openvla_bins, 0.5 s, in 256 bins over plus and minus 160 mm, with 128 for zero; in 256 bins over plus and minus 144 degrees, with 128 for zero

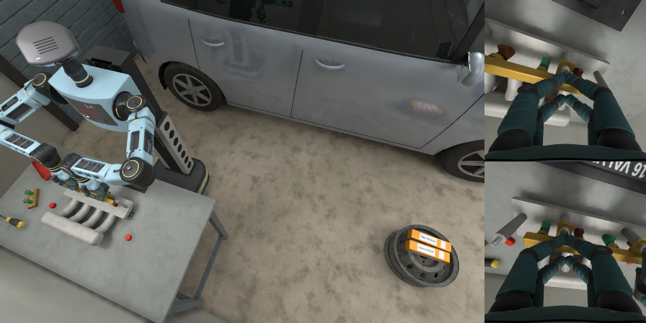R -787 110 1123, 4 64 77, 99 8 -11, 0, tips 18 -6 131, 19 7 131, -19 7 131, -19 -6 131. L -644 153 1090, 5 64 76, 100 0 -7, 0, tips 19 7 130, 19 -6 130, -19 -6 131, -19 7 130. Base. Camera 1950, -6 -47 -88

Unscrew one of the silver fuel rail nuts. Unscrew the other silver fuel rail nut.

140 126 134 125 107 89 0 128 138 123 128 114 120 128 114 120 128 141 120 140 125 134 125 107 89 0 128 118 123 128 142 120 128 141 119 128 114 120 128 128 128
